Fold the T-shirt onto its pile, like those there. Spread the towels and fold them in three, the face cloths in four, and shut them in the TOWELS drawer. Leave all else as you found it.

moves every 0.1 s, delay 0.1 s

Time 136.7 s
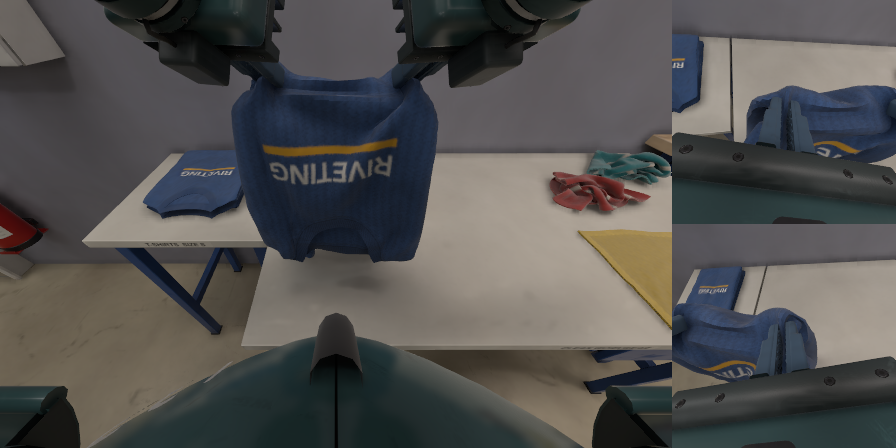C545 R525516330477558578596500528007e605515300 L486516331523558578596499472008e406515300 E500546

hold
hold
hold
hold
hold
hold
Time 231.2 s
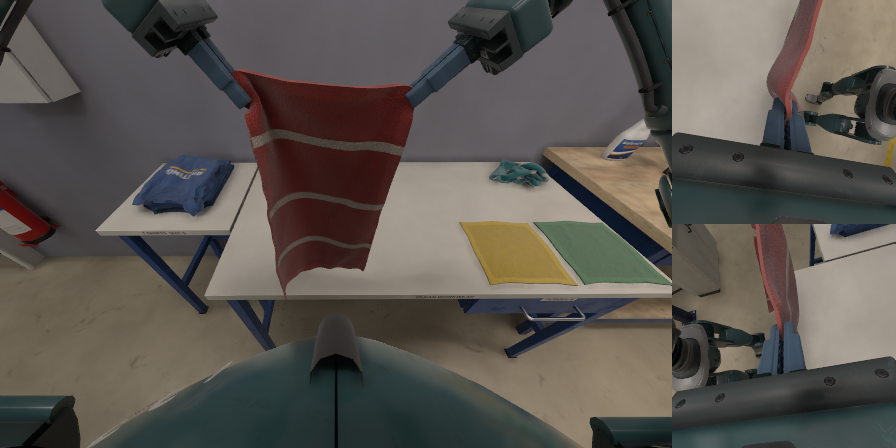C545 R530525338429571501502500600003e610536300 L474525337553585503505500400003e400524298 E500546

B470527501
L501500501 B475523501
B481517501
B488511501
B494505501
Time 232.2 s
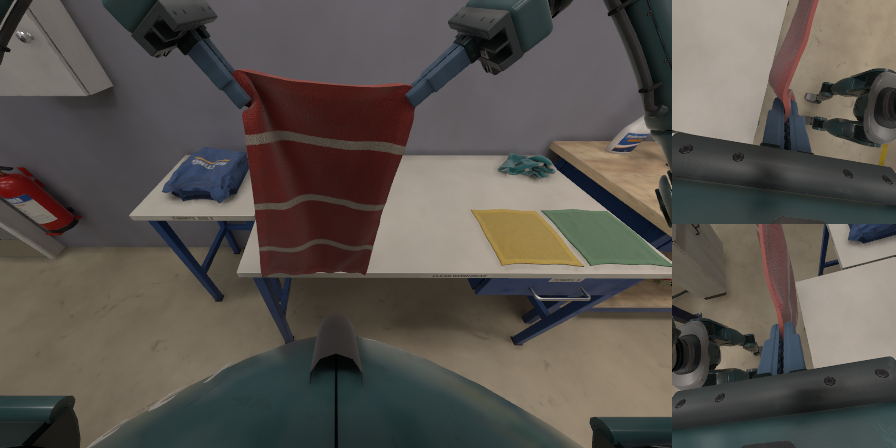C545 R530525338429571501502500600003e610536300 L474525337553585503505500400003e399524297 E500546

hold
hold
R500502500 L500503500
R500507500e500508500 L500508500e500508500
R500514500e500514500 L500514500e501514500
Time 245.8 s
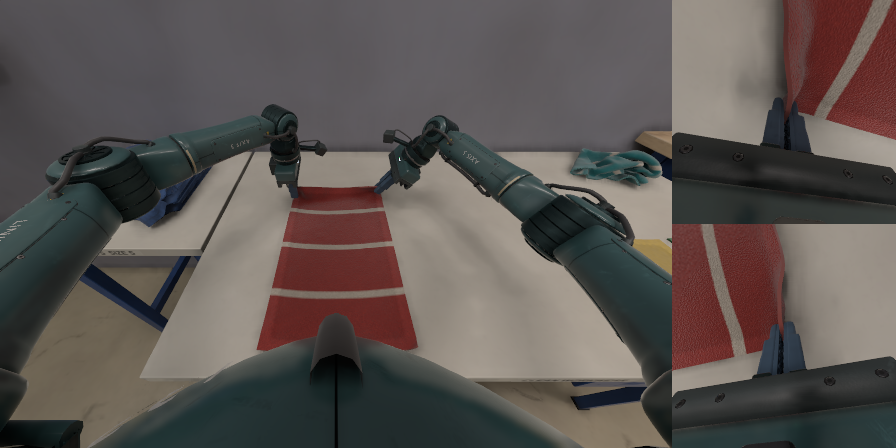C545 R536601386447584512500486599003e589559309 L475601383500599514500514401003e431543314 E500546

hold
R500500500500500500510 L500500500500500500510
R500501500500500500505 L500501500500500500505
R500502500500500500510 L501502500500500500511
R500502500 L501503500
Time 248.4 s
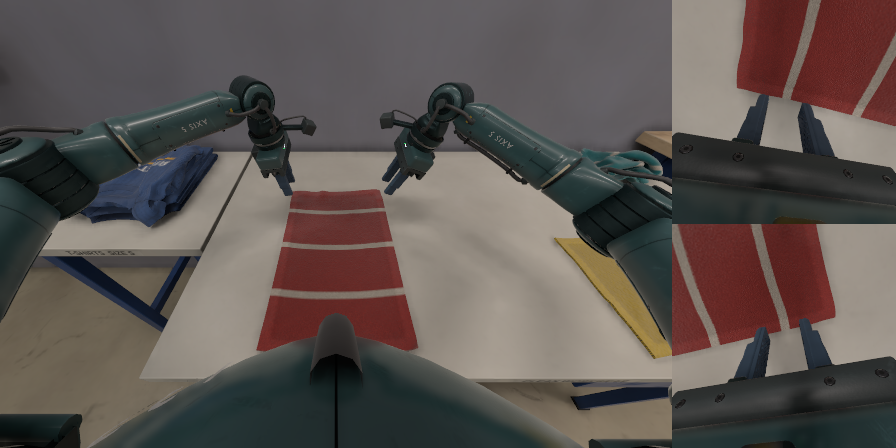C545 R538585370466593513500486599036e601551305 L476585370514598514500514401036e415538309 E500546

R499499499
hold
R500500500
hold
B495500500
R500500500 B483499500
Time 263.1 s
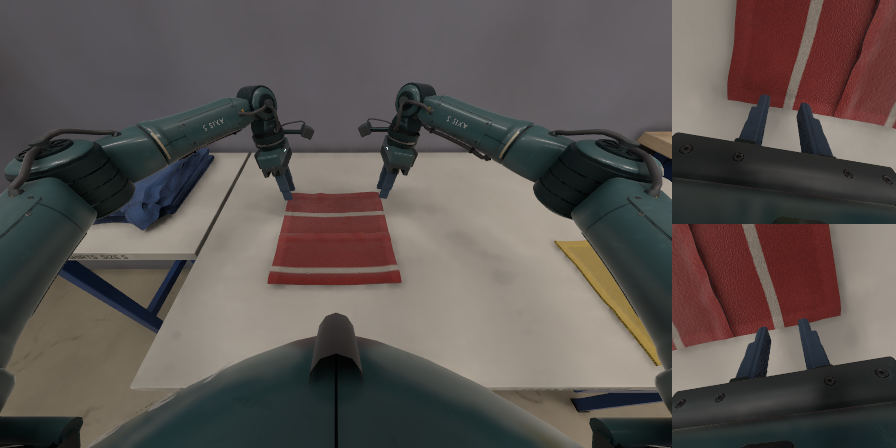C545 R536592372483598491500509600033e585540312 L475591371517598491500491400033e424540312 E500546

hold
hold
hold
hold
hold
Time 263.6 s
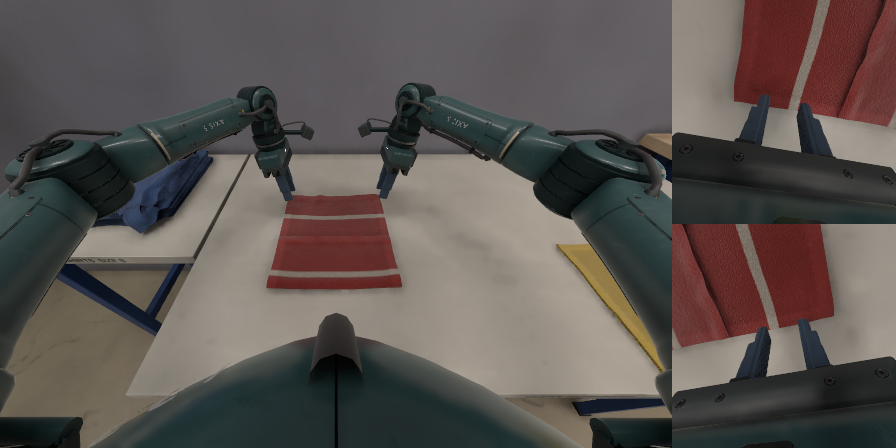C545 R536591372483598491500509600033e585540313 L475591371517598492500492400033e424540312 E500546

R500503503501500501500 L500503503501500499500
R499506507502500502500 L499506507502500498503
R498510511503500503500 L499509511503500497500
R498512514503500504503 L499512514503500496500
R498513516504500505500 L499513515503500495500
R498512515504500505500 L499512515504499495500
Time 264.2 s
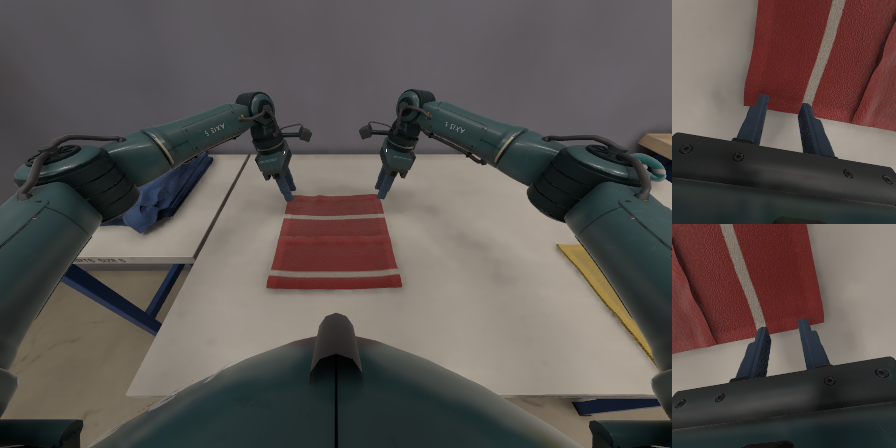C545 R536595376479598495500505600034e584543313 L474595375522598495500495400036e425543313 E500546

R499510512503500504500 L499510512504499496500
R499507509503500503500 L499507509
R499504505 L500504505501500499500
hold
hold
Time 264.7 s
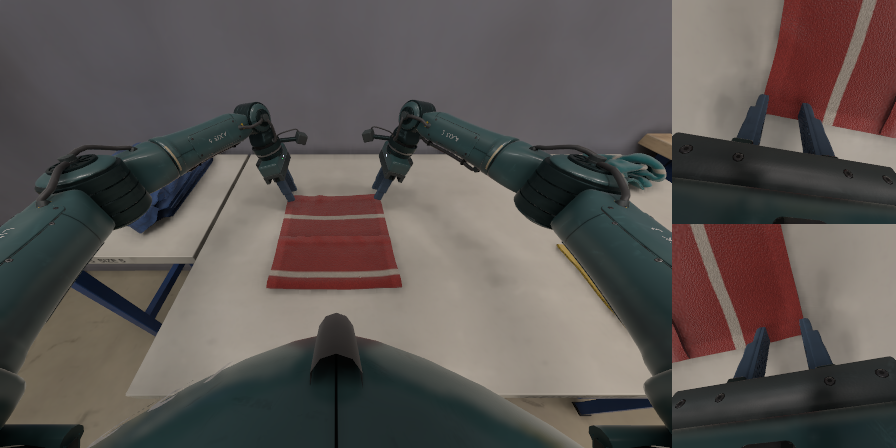C545 R535600382473596500500500600036e581546313 L474600381527596500500500400036e427546313 E500546

hold
hold
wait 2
R500500499 L500500499
hold
hold
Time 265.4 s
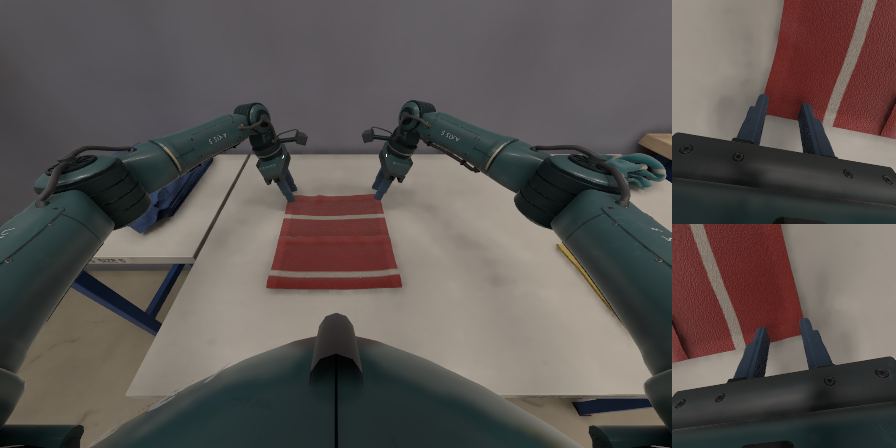C545 R535600382473596500500500600036e582546313 L474600380527596500500500400036e426546313 E500546

hold
R500502500 L500501500
R500503501 L500503501
R500505501 L500506501
R500507501 L500507501
R500508501 L500507501
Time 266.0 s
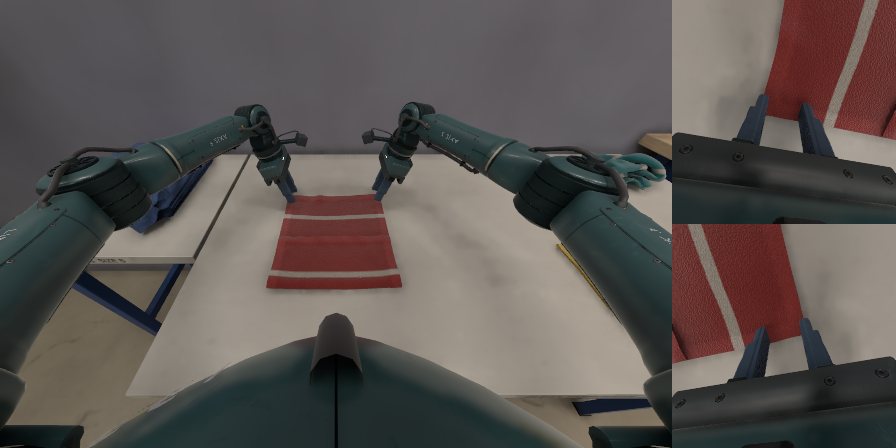C545 R535601382473596500500500600036e581546313 L474601381527596500500500400036e427546313 E500546

R499507501 L500507502
R500505501 L499506502
R500504501 L499504501
hold
R500501500499500501500
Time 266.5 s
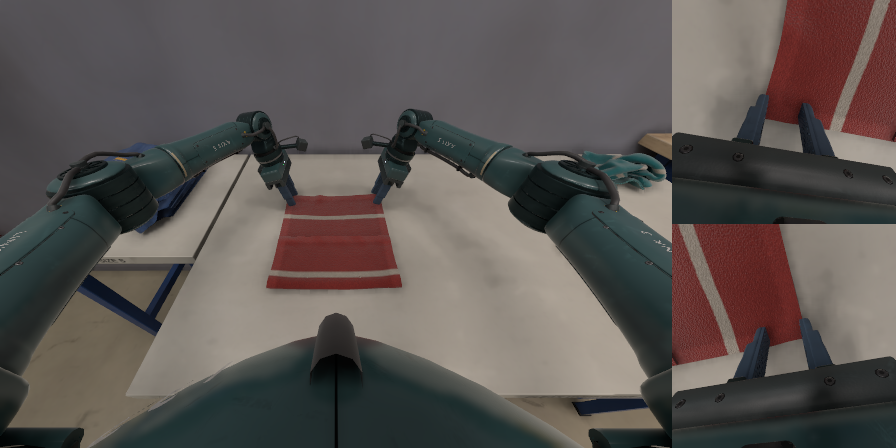C545 R535604382473596500500500600036e580548313 L474604381527596500500500400036e428548313 E500546

hold
R500500500500500500500
hold
hold
hold
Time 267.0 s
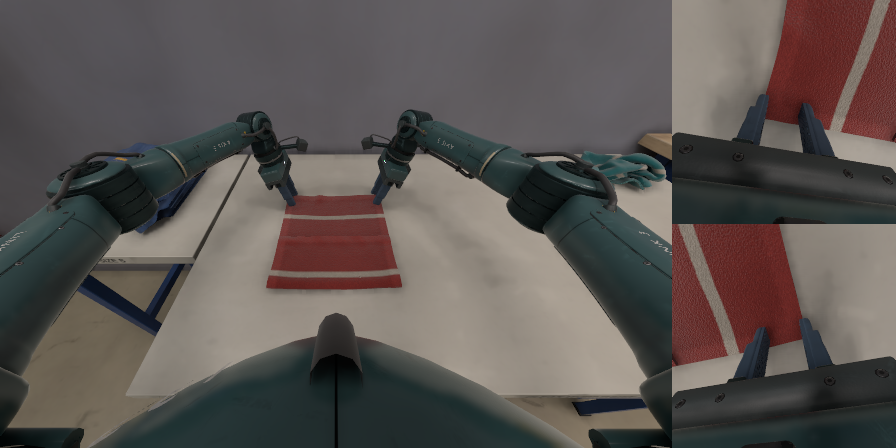C545 R535604382472596500500500600036e580548314 L474604381527596500500500400036e428548313 E500546

R500501500 L500502500
R500503500 L500503500
R500505500 L501504500
R500505500 L501505500
R500505500
R500506500
L500505500
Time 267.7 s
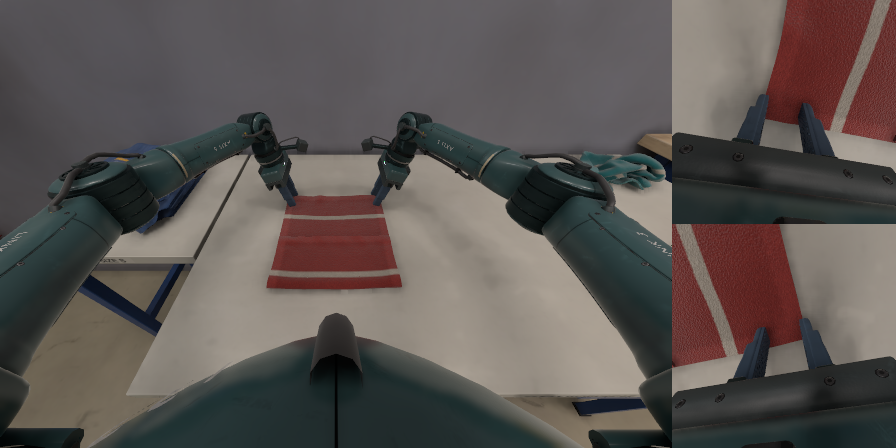C545 R535605383472596500500500600036e580549314 L474605382527596500500500400036e428548313 E500546

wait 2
R500505500499500500493 L500505500499500500493
R500505499 L500506499
R500505498500500500490 L500505498500500500494
R500506498500500500495 L500505497
R501506498500500499497 L500506498500500500495
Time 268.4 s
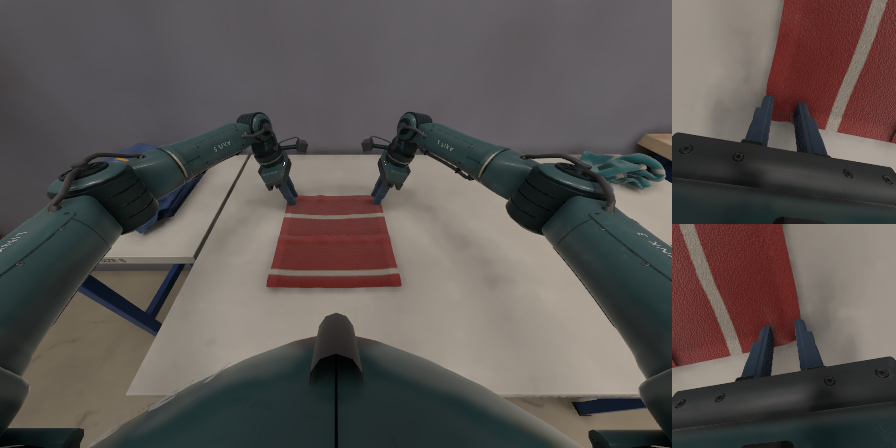C545 R535605382472596500500500600023e580549314 L474604381528596500500500400024e428548313 E500546

R501505497 L500506497
R500505497499500500490 L500505497499500500494
R500506497 L500506497
R500506497500500500496 L500506498499500500496
R500505497 L500506497
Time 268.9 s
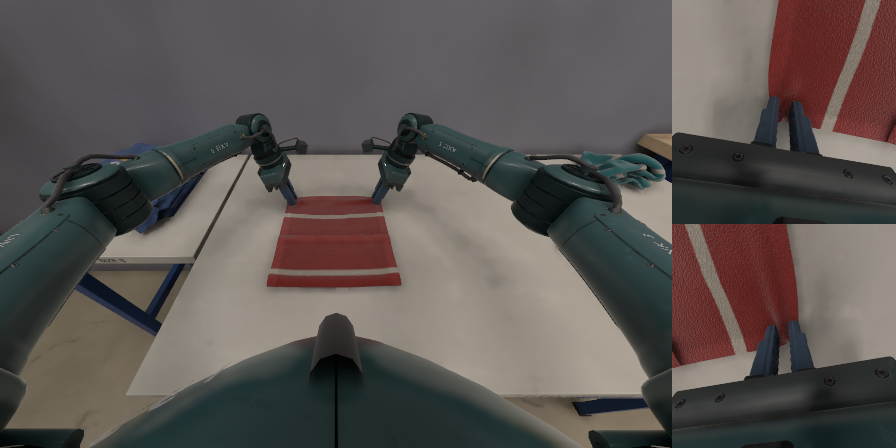C545 R535605381472596500500500600013e582549313 L474604380528596500500500400014e426548313 E500546

R500505497499500500497 L500506497500500500496
R501506497 L500505496
R501506497 L499506497
R500505497 L499506497
R500505497 L499506497
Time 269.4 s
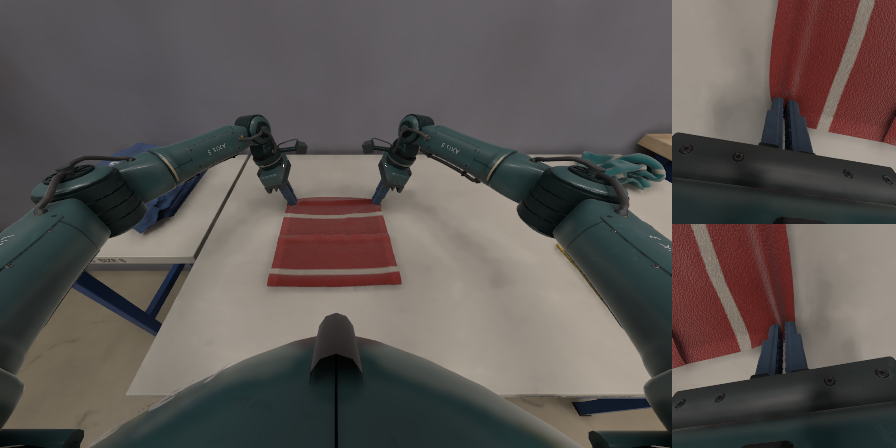C545 R535605380471596500500500600005e584549313 L474604379528596501500501400005e424548312 E500546

L500506497
R500506498
hold
L499505499
hold
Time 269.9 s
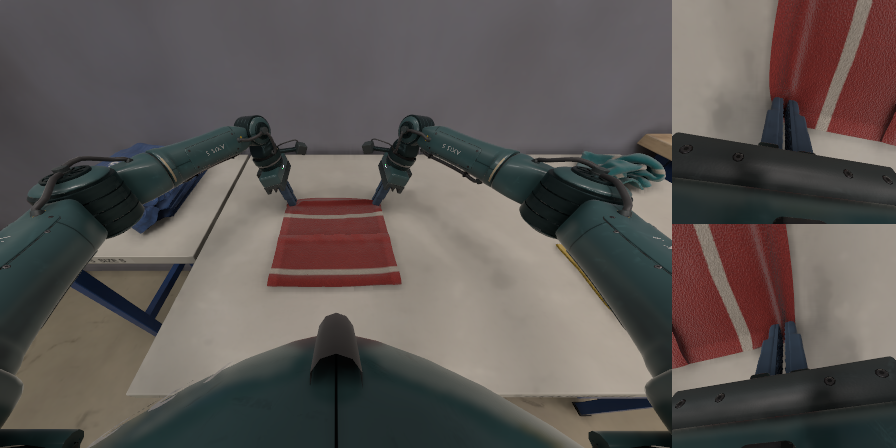C545 R535605379471596500500500600005e585549312 L474604378528596501500501400005e423549312 E500546

hold
R501501498499500498500 L500501499498500502500
R501495497499500497500 L500495497498500503500
R500487495499500496500 L500487495499500503500
R500480492500500497500 L500480493500501503500
R500477488502500498500 L500477488501500502500
R501478483503500499500 L500478483503500501500
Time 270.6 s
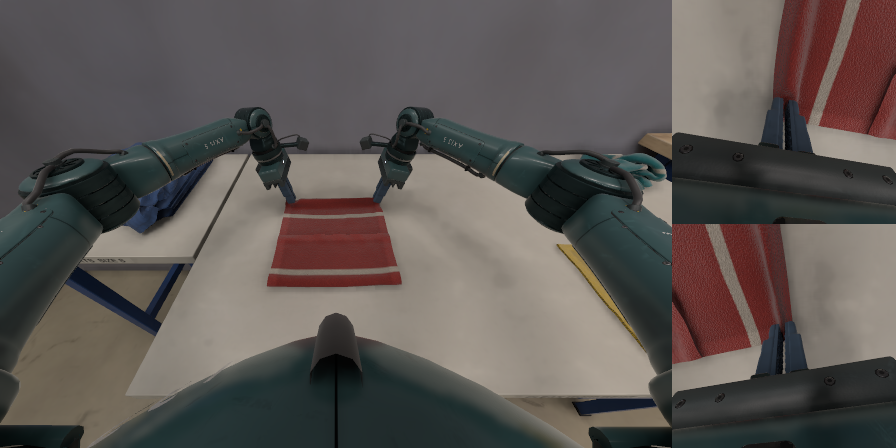C545 R535600377476597499500501600005e586546312 L474599376524597499500499400005e423545311 E500546

R500480479504500500500 L499480480504500500500
R500483477505500500500 L499483478505500500500
R500486476507500500500 L500486476507500500500
R500488475508500500500 L500488475508500500500
R501490473507500500500 L500491474507500500500
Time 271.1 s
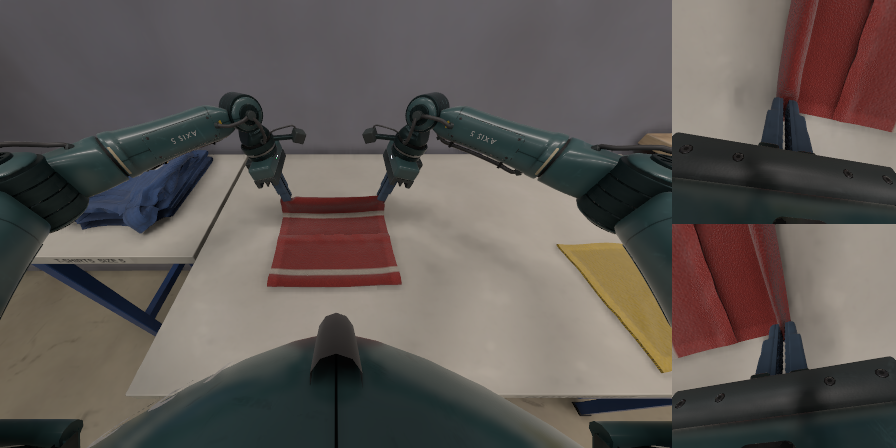C545 R535590366477597509500491600005e600542307 L474589365523597508500509400005e410541306 E500546

R501492473507500500500 L500493473507500499500
R500495473507500500500 L500496473507500499500
R500498472507500500500 L500498472507501500500
R500500471507500500500 L500500472507501500500
R501501472507500500500 L500501473507500500500
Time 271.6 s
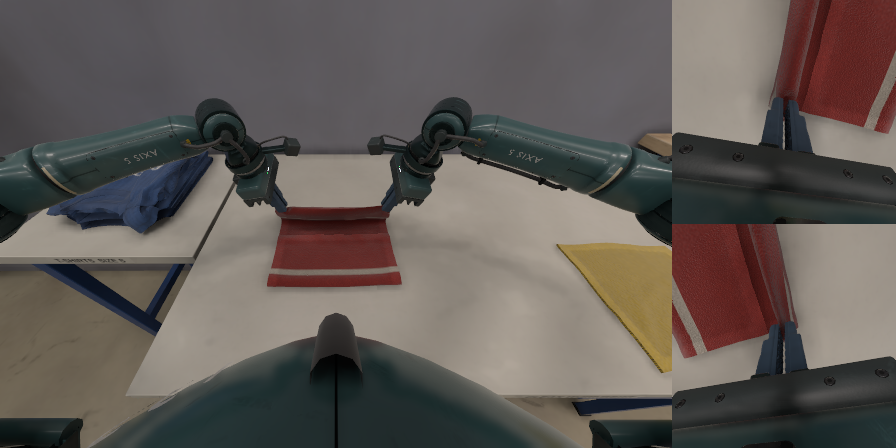C545 R535587351477595523500477597005e611541299 L474586351524595522500523403005e398540298 E500546

R500502473507500500500 L499502473507500500500
R501504473507500500500 L500504473507500500500
R501507473508500500500 L500507473508500500500
R501510474508500500500 L500510474508500500500
R500513476508500500500 L499513476509500500500
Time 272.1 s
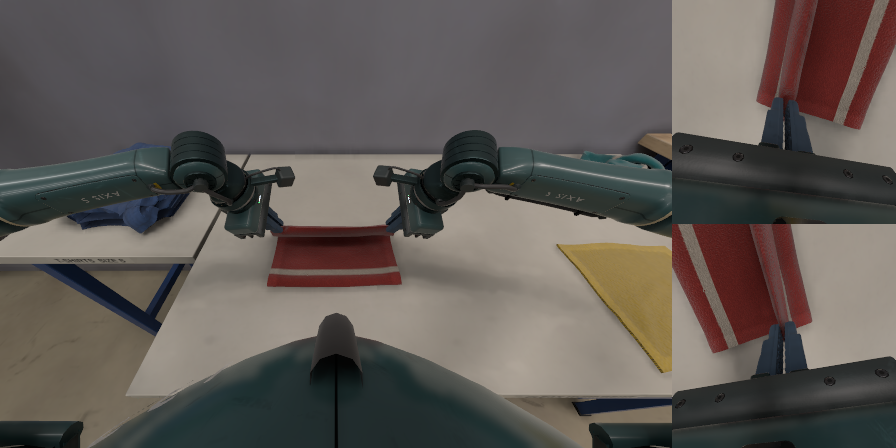C545 R535588336476590536500463593005e619542292 L474588336524590535500537407005e390542291 E500546

R500516478509500500500 L499515479509500500500
R500518483510500499500 L500518483509500500500e495510492
R501517488510500500500 L500518488509500500500e497509494
R501515493508500500500 L499515493508500500500
R500511496505500500500 L500511496506500500500
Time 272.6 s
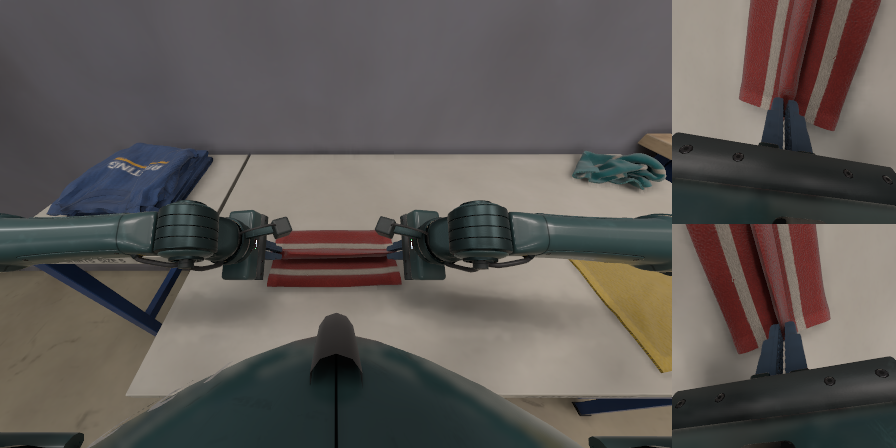C545 R535596326476583551500447585005e622549287 L474596326524583550500552415005e387547285 E500546

R500506499 L500506498
R500502500501500500500
L500501500
hold
R500500500500500500503 L500500500500500501503
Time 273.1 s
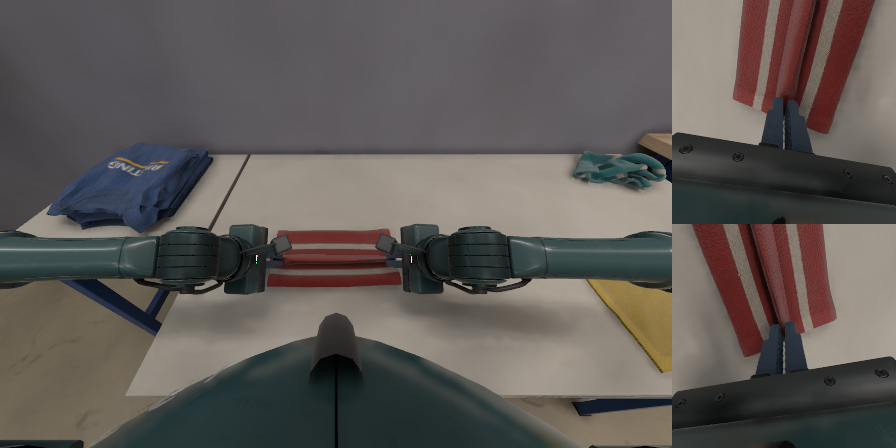C545 R535599325476580555500443582005e623551286 L474599325524580555500556417005e386549284 E500546

R500500500499500499500
R501500499498500499510 L500500499499500501511
R501499498497501499500e499495503 L500500498497499501500
R500499496495501499509e497493505 L500500496495499501509
R500500491491501498500 L500500492491498502500
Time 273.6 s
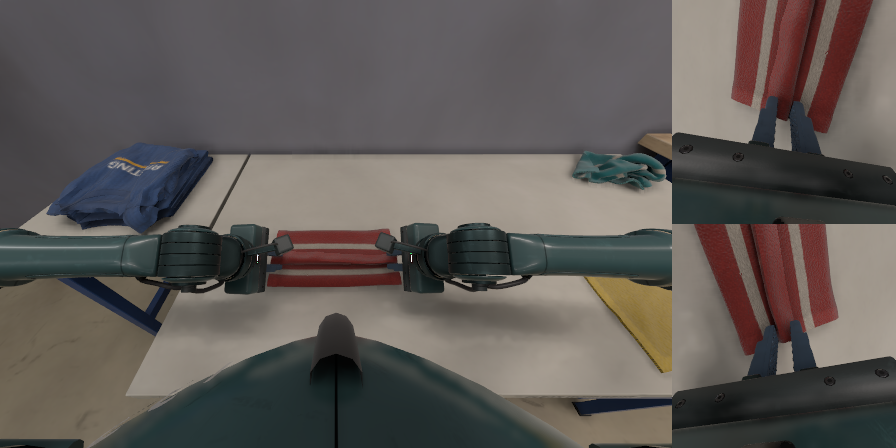C545 R535599325477582553500445584017e622550287 L474599324523582553500555416017e387549285 E500546

R500500486486501497500 L500500487486498503500
R500500482484501497500 L500501483484499503500
R500501480483501497504 L500501481483499502505
R501499483483501498500 L499498482483499502500
R502495486483500499503 L498494486483500502503
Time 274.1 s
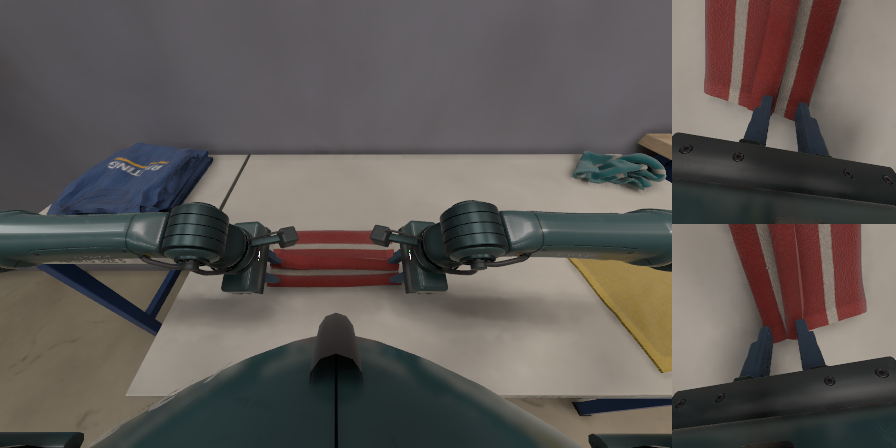C545 R535599317482593532500467594028e620547290 L474600317518593533500533406028e390547289 E500546

R504489491487500500500 L497489492487500500500
R505485495492500500500 L495486495491500500500
R506485497495500500500 L494485497495500500500
R505487499497500500503 L495487499497500500503
R504489500498500500500 L496489500498500500500
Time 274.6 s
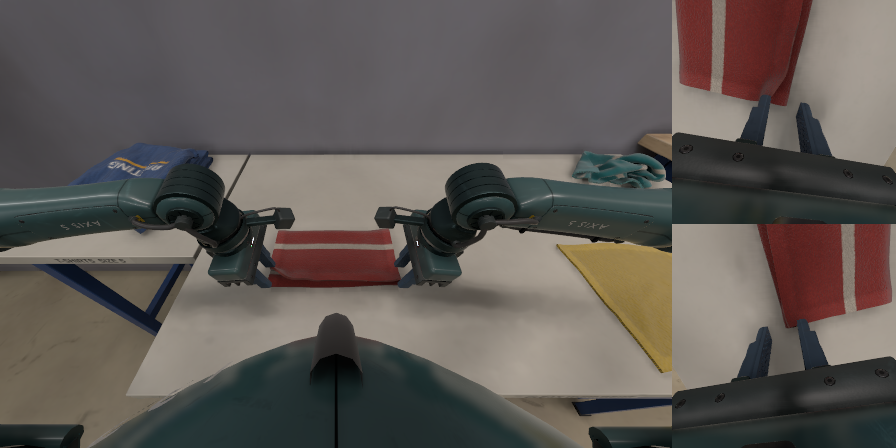C545 R537594312483598512500487599031e620543290 L472594312517598512500513401031e389543289 E500546

R502492500 L497492500
R501496500499500500500
L500499500
hold
hold
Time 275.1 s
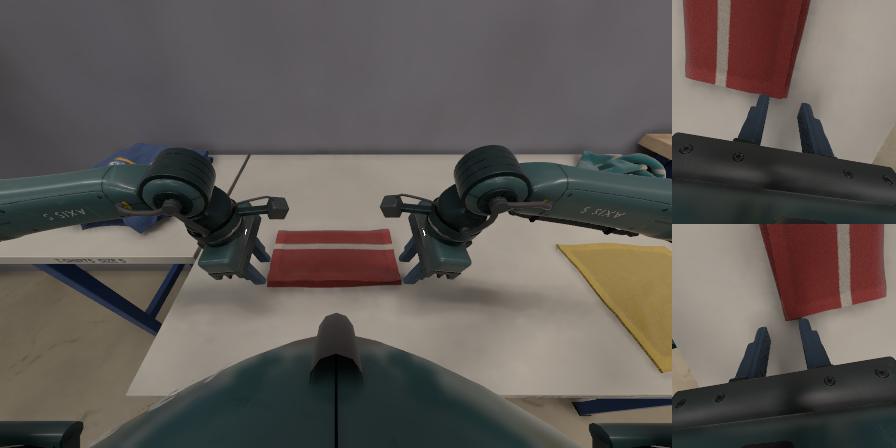C545 R538590312483598510500490599034e621542290 L471590312517598511500511401034e389541288 E500546

R501498502500503501500 L499498502499497499500
R503495505500505502500 L497495505499494498500
R505492509499508503500 L495492509499491496500
R506490512499511505503 L494490512499489495503
R507488514499514506500 L493488514499487494500
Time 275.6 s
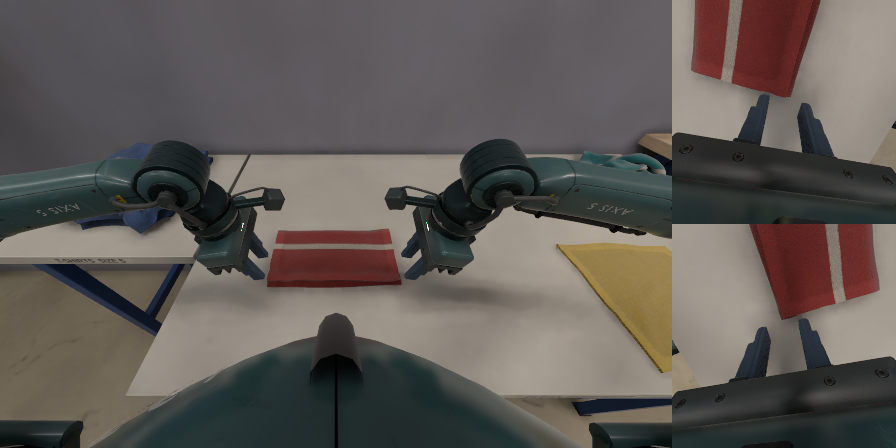C545 R540588314481598511507490599034e622541288 L470588314519598511508509401034e387541287 E500546

R509487514499515506500 L493486515500485494500
R509486515500516506500 L491486516500484494500
R509486516500515506503 L491486516500485494500
R508486516500515507500 L492486515500485493500
R508486516501516507500e507494490 L492486515501485493504
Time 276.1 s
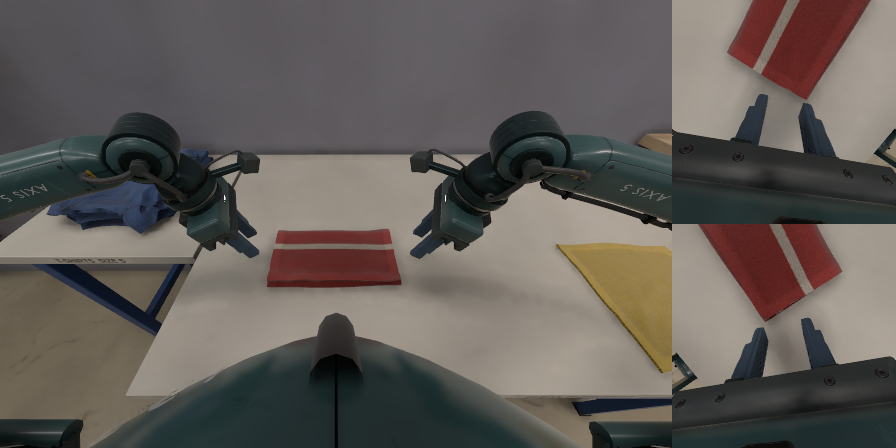C545 R544581322473595516535494594040e626540283 L465581322526595516535506407037e383539282 E500546

R509486515502516506500 L492486516502484494500e493494491
R509486515502515506500 L492486516502484494500
R509485516502515507500 L492486516502485494500
R508486516502515506503 L492487515502485494500
R508487515503514505500 L492487515503486494500
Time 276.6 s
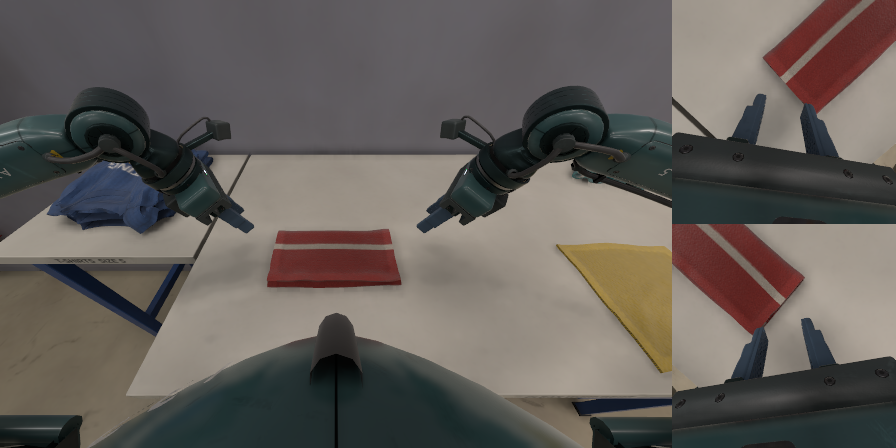C545 R549573331468591527561498580040e630538277 L461573331532591527561502421041e381537277 E500546

R507489513503512504500 L493489513503488495503
R506491510502510504500 L495491510502490497500
R504494507502507503500 L496493507502493498500
R502497504 L498496504501496499500
R500499501500501500500
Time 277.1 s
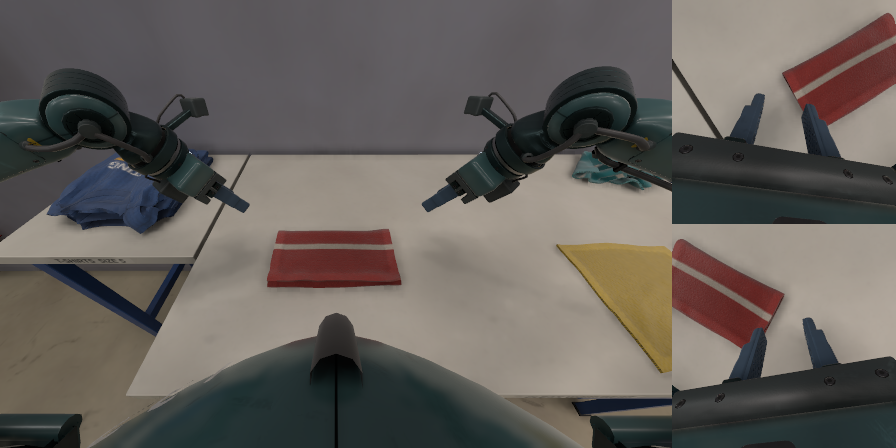C545 R552568337468587538576500565043e631537275 L457568337532587538576500435044e379537275 E500546

hold
hold
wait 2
B499499500
B498494500
B496488500
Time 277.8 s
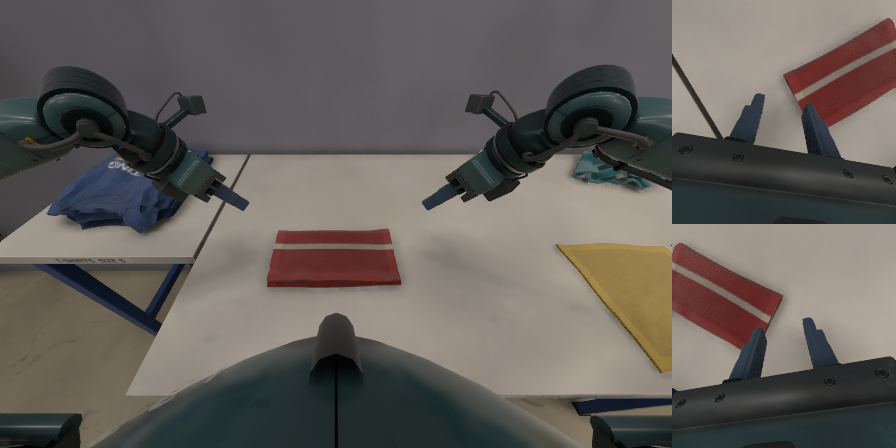C545 R552568337468587538576500564043e631537275 L457568337532587538577500436044e379537275 E500546

B494481500
B493476500
B492471500
B491468501
B490466501
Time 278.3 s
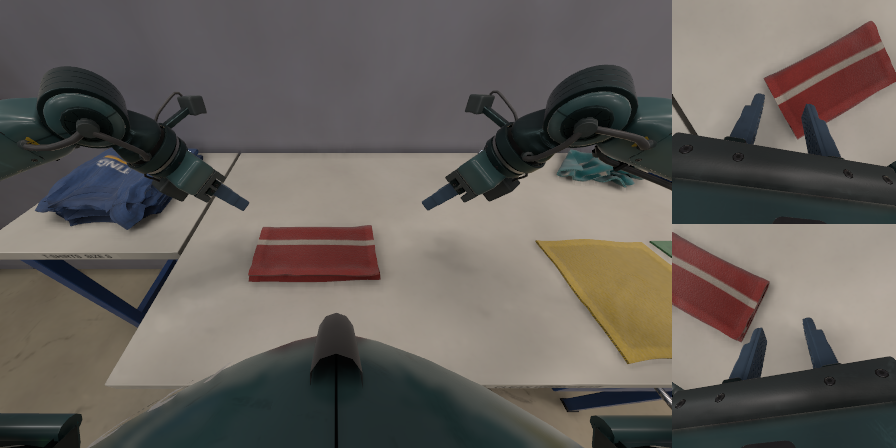C545 R552568337468587538576500565043e629537276 L457568337532587538577500436044e378537275 E500546

B489465500
B489465500
B490467500
B491469501
B492473500
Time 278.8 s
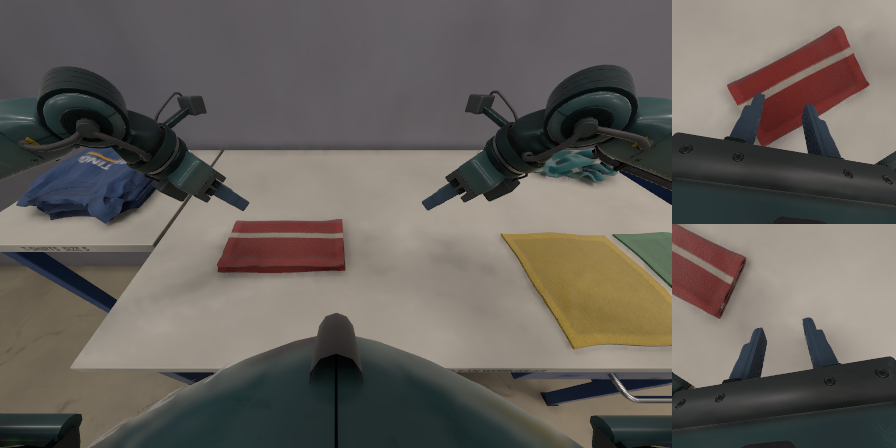C545 R552568337468587538576500565043e629537276 L457568337532587538577500436044e378537275 E500546

B494478500
B495484500
B497491500
hold
B500499500
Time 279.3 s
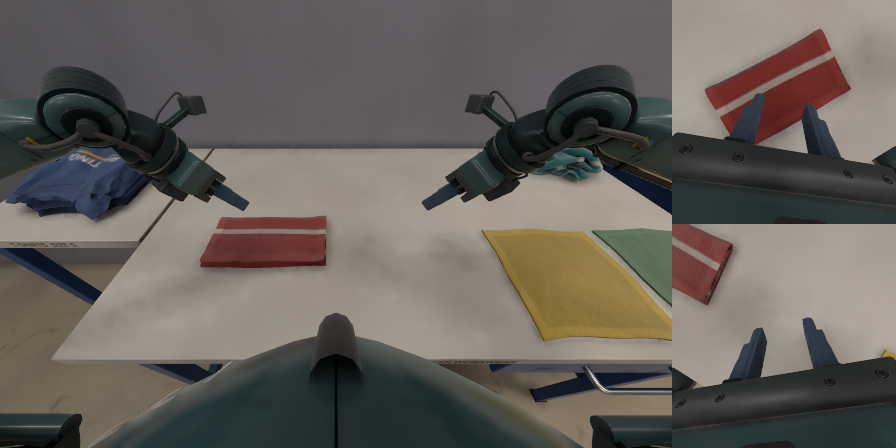C545 R552568337468587538576500565043e630537276 L457567337531587538577500436044e379537275 E500546

B500497500
B500493500
B500491500
B500489500
B500486500
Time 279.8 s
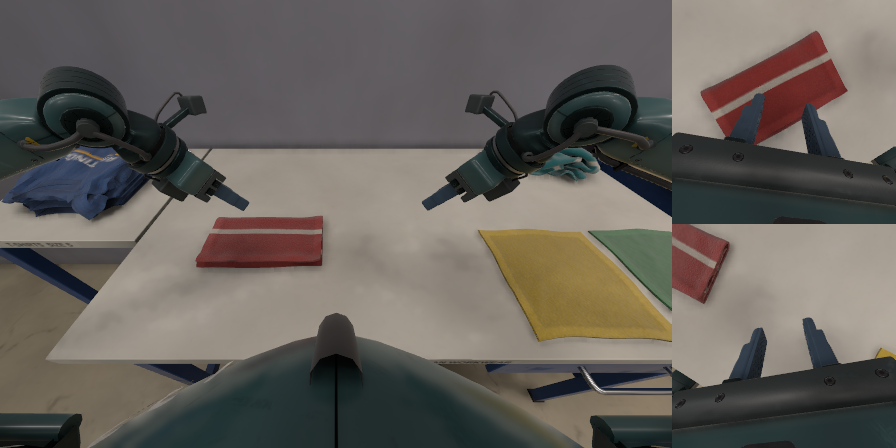C545 R552568337468587538576500565043e630537275 L457568337532587538577500436044e379537275 E500546

B500484500
R501500500 B500482500
B500480500
B501478500
B501476500
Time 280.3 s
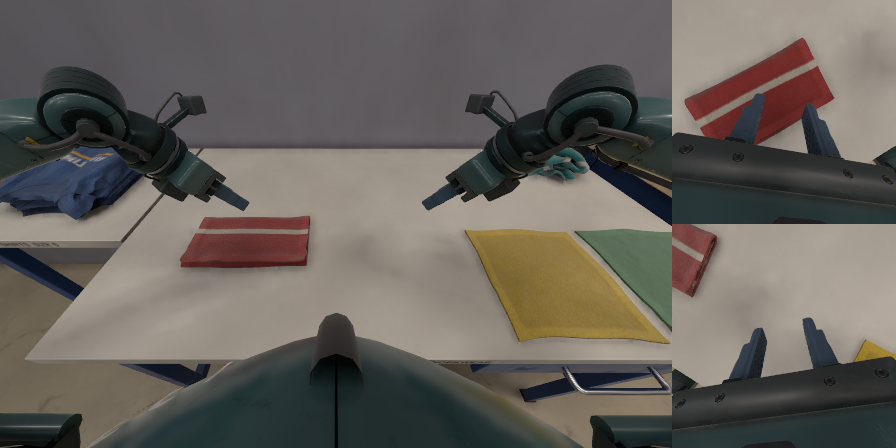C545 R552568337468587538576500565043e630537275 L457568337532587538577500436044e378537275 E500546

B500474500
B500472500
B500470500
B500468500
B500467500
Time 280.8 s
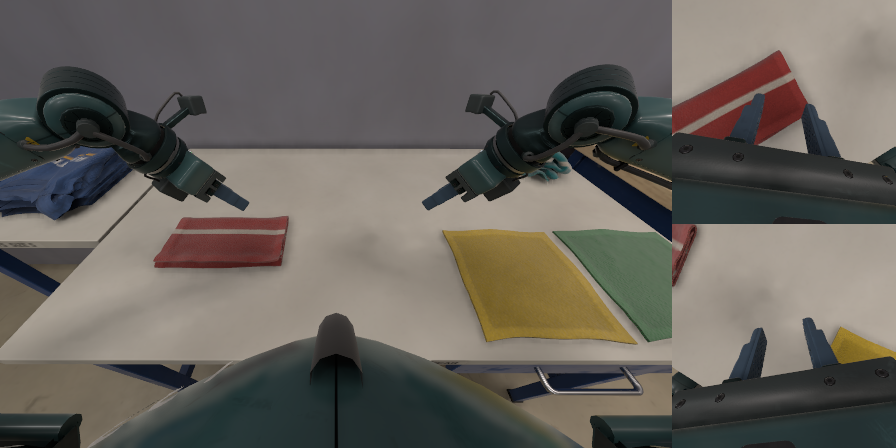C545 R552568337468587538576500565043e629537275 L457568337532587538577500436044e378537275 E500546

B501466500
B501465500
B500464500
B500463500
B500462500
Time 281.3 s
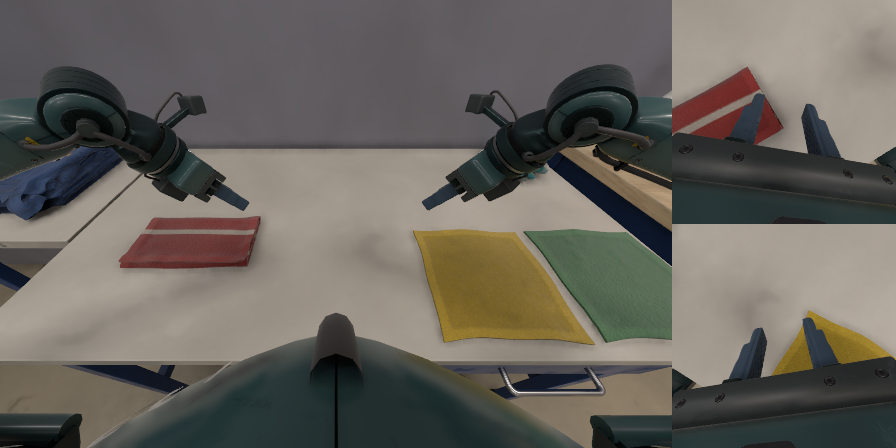C545 R552568337468587538576500565043e629537275 L457568337532587538577500436044e377537275 E500546

B500460500
B500459500
B501460500
B501460500
B501459500
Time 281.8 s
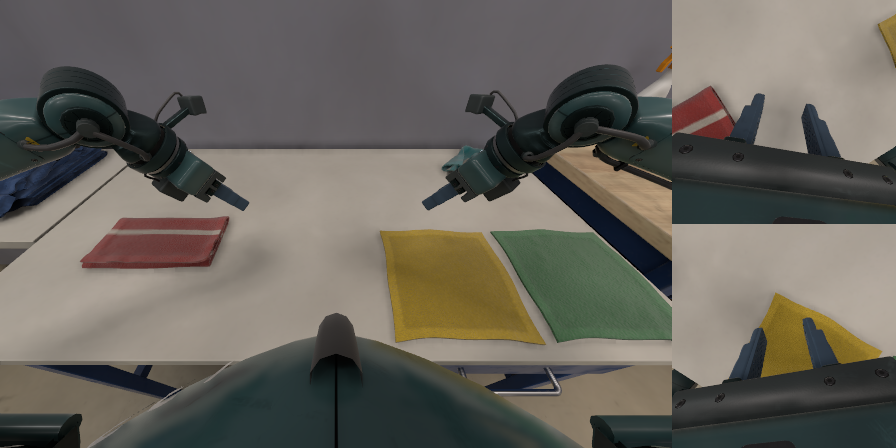C545 R552568337468587538576500565043e629537275 L457568337532587538577500436044e377537275 E500546

B500459500
B500459500
B500460500
B500460500
B500461500
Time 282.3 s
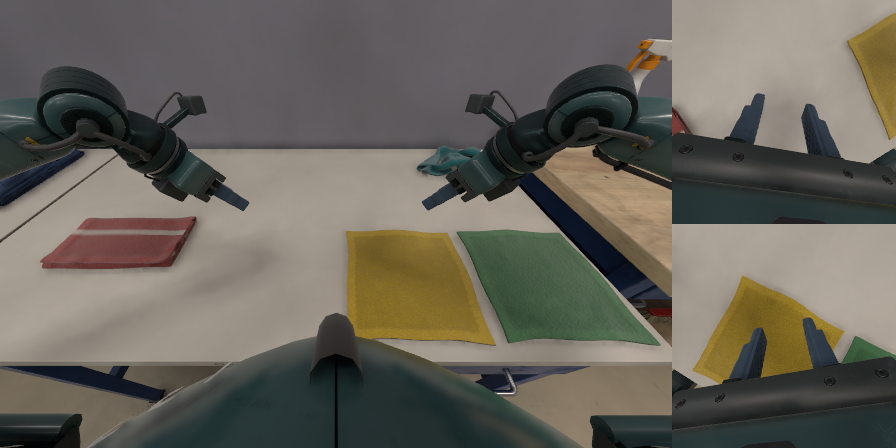C545 R552568337468587538576500565043e629537275 L457568337532587538577500436044e377537275 E500546

B501462500
B501462500
B500463500
B500464500
B500466500
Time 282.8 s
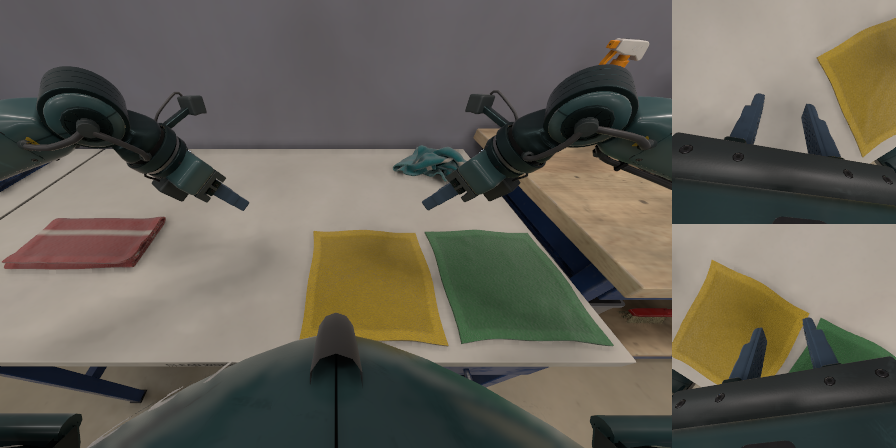C545 R552568337468587538576500565043e629537275 L457568337532587538577500436044e377537275 E500546

B501467500
B500469500
B500470500
B500472500
B501474500
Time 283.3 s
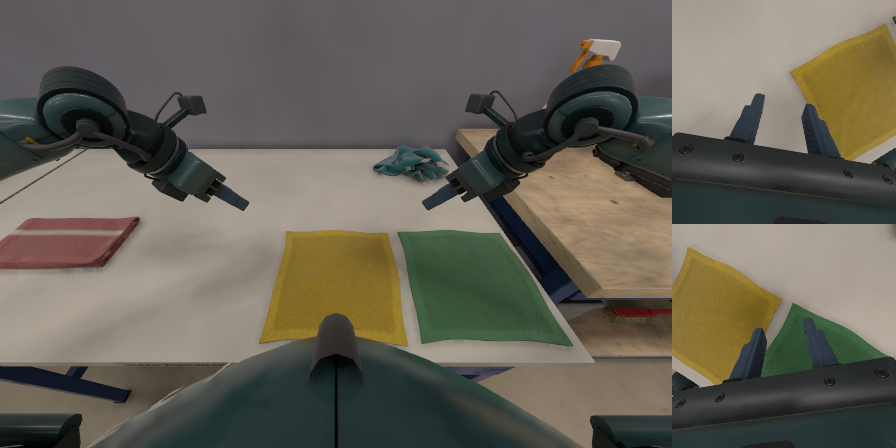C545 R552568337468587538576500565043e629537275 L457568337532587538577500436044e378537275 E500546

B500476500
B500478500
B500480500
B500482500
B500485500
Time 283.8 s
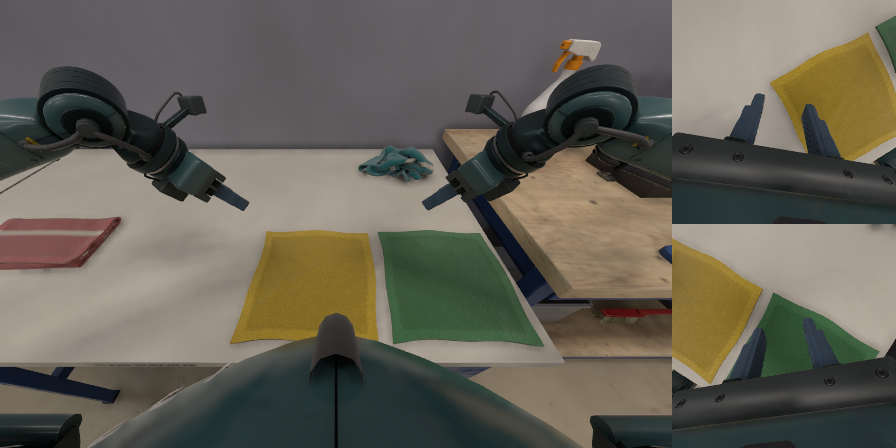C545 R552568337468587538576500565043e630537275 L457568337532587538577500436044e378537275 E500546

B500487500
B500489500
B500491500
B500494500
B500497500
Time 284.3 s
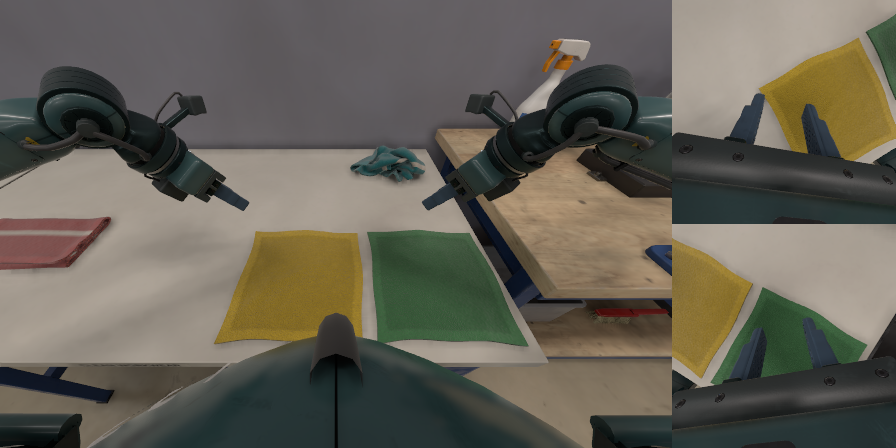C545 R552568337468587538576500565043e630537275 L457568337532587538577500436044e379537275 E500546

hold
hold
R501500506500503500500
R501501514500506500500
R501503522500509500500
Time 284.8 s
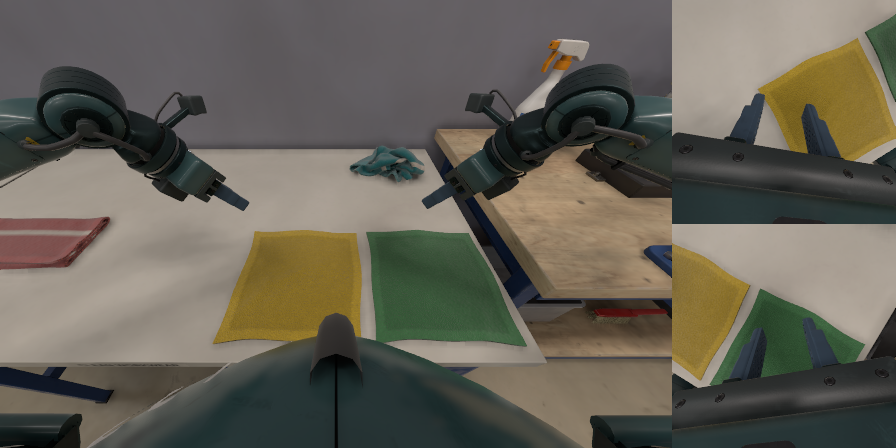C545 R553568339469587539578500562043e631537276 L457568337532587538577500436044e379537275 E500546

R502505529500511500500
R503507535500513500500
R504508539500515500500
R503510541500516500500
R503512542500516500500
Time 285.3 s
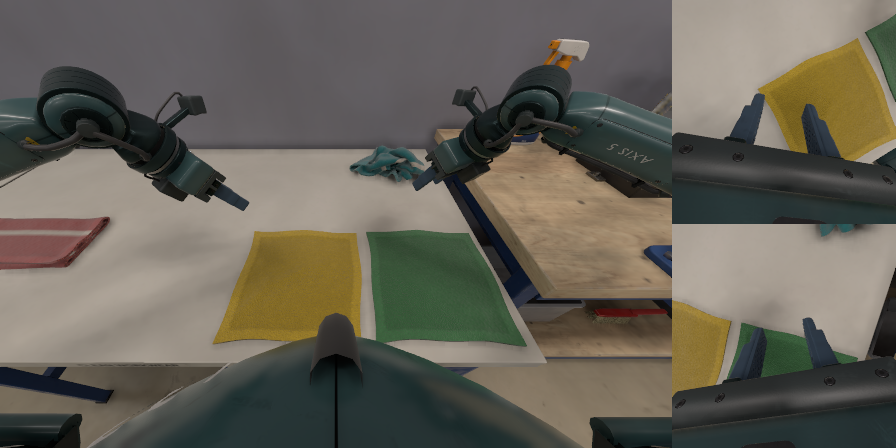C545 R554571356479587545591500542043e625538285 L457568337532587538577500436044e379537275 E500546

R503514541501515500500
R502515541501514500500e481501520
R502516540500512500500e479501520
R502517540500512500500
R501521538501511500500
